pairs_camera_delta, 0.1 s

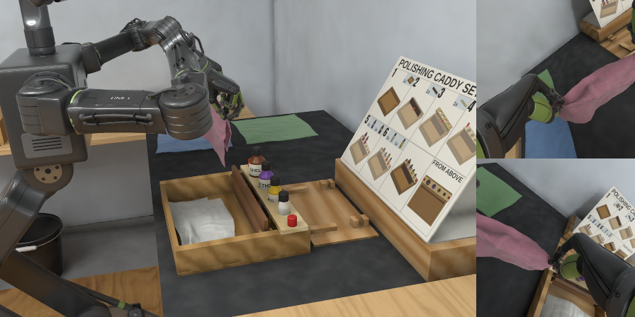R -36 -111 1292, 3 90 44, 97 -13 19, 0, tips 12 46 121, 22 45 124, 6 60 123, -10 43 56, -22 42 50. L -82 -189 1472, 6 94 34, -97 13 -18, 0, tips 15 -37 123, 25 -48 125, 5 -55 123, -10 -43 56, -22 -42 51. Base. Camera 591, -5 -92 -39

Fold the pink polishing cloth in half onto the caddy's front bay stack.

R: position x=-1 y=+0 z=-1 rotation rx=-0.1 ry=-0.4 rz=-0.1 thumb thumb_x=+5 thumb_y=+8 thumb_z=-3 index index_x=-2 index_y=-8 index_z=-4 middle middle_x=+0 middle_y=-1 middle_z=+0 ring ring_x=+0 ring_y=+0 ring_z=+0 little little_x=+1 little_y=+0 little_z=+0 | L: position x=-1 y=+0 z=+0 rotation rx=+0.0 ry=+0.0 rz=+0.1 thumb thumb_x=+1 thumb_y=-14 thumb_z=-5 index index_x=-5 index_y=+10 index_z=-4 middle middle_x=+0 middle_y=+3 middle_z=-1 ring ring_x=+0 ring_y=+0 ring_z=+0 little little_x=+0 little_y=+0 little_z=+0 | base forward=+0 left=+0 turn_left=+0.0
